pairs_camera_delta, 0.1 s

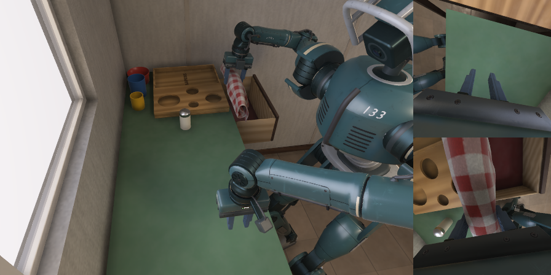R 114 -239 1129, -13 75 65, 98 0 20, 56. L 79 213 665, -2 73 68, -99 9 -12, 30. Base. Camera 1544, 1 -73 -69

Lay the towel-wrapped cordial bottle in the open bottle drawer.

R: position x=+12 y=-36 z=+43 rotation rx=+0.4 ry=+0.7 rz=-0.7 grip=-10 | L: position x=+0 y=+0 z=+0
